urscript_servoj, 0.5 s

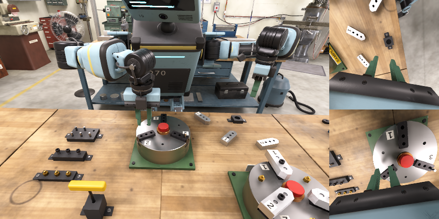R joints 129 25 -91 90 99 -93 68, 538 -102 124, 0 0 -100, 6 100 0, 24. L joints 132 71 -82 120 -76 105 -73, 411 345 171, 0 -1 -100, -83 56 0, 34. Torso joints 377. Base. Camera 1016 -58 480, -84 5 -54, 5 100 2
servoj([2.2520, 0.4402, -1.5920, 1.5646, 1.7253, -1.6211, 1.1895]) # right
rq_move(201) # right
servoj([2.3038, 1.2369, -1.4325, 2.0892, -1.3245, 1.8299, -1.2694]) # left
rq_move(176) # left
set_torso([0.377])
set_base([0.000, 0.000, 0.0000])

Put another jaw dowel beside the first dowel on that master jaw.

servoj([2.2324, 0.8391, -1.6013, 1.8683, 1.6951, -1.6191, 1.0934]) # right
servoj([2.2982, 1.2370, -1.4366, 2.0899, -1.3290, 1.8258, -1.2704]) # left
set_torso([0.379])
set_base([0.000, 0.000, -0.0001])
